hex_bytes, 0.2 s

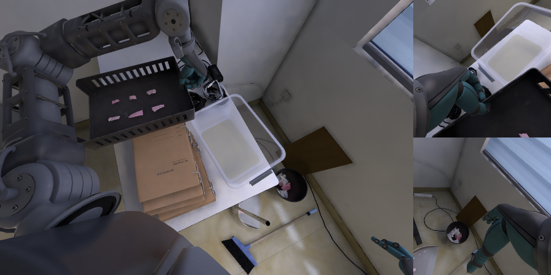R 485 509 -188, 0 100 0, 60 0 80, 96, tips 15 -12 123, 21 106 124, 4 106 125, -13 107 122. L -69 404 348, -45 88 -16, -84 -48 -27, 0, tips 20 -31 123, 20 -42 109, 5 -36 96, -10 -29 86. Base. Head 37 69. Camera 1383, 0 93 36, 100 0 0

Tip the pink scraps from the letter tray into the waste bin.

8008008008008008000008008008008008008008008008008008008008057F68007E47FC7FCFFF8008008008008008007FD8147F48077E1834800800800800800
